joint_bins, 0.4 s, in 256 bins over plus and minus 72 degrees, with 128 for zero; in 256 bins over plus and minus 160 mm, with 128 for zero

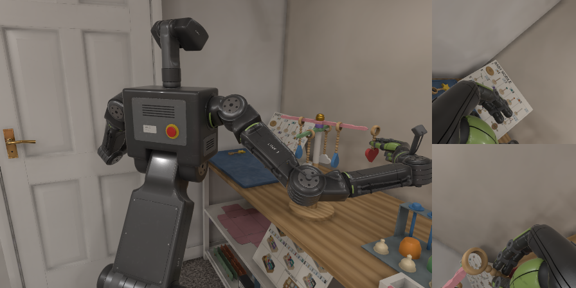R joints -40 47 78 69 136 -77 13, 230 -659 1131, 66 75 0, 75 -66 -2, 5, tips 15 35 125, 23 55 125, 6 56 125, -10 43 56, -22 42 51. L joints 19 37 -16 112 80 -29 57, 514 106 1125, 13 -99 0, -99 -13 -2, 30, tips 15 -24 125, 24 -70 125, 7 -69 125, -10 -40 66, -22 -39 59. Torso joints 474. Base. Camera -833 -509 1383, 89 36 -27, 38 -93 0

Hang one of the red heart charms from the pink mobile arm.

126 124 127 140 126 133 134 0 128 128 128 128 129 128 128 128 128 128 128 128 128 128 128 128 128 128 128 128 128 128 81 128 128 128 128 128 128 128 128 128 128 128 128 128 128 128 128 128 128 128
